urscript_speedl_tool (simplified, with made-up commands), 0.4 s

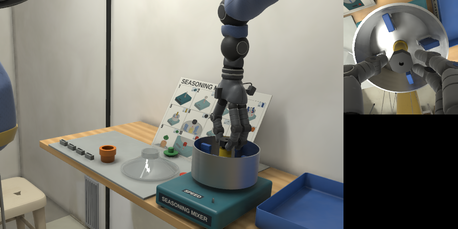R 174 335 1040, -1 100 -3, 43 -2 -90, 49, tips 0 -37 177, 15 35 178, -15 35 178. Base. Camera 523, 1 25 97, 100 -5 0

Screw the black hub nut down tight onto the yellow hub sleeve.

speedl(in_tool([-0.003, 0.001, -0.001, -0.02, 0.03, -1.79]), a=5)
rq_move(173)
set_thumb([0.000, 0.000, 0.000])
set_index([0.000, 0.000, 0.000])
set_middle([0.000, 0.000, 0.000])
set_base([0.000, 0.000, 0.000])
